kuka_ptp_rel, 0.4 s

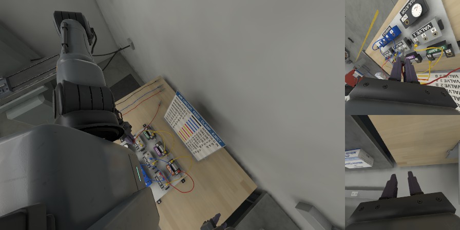R joints -49 22 -5 130 7 -38 4, 299 -276 216, 68 1 -73, -18 97 -16, 31. L joints -42 89 -65 131 20 -6 43, 0 261 207, 12 -53 -84, 57 73 -38, 12. Torso joints 737. Base. Head 68 69. Camera 181 52 964, 14 34 -93, 93 -37 0

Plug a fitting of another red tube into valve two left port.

R: PTP_REL {A1 0.05, A2 -0.04, A3 -0.05, A4 0.01, A5 0.03, A6 -0.04, A7 -0.05}
L: PTP_REL {A1 -1.51, A2 -25.45, A3 -4.82, A4 -4.00, A5 23.57, A6 -8.82, A7 -33.04}
L: GRIP(0.0)
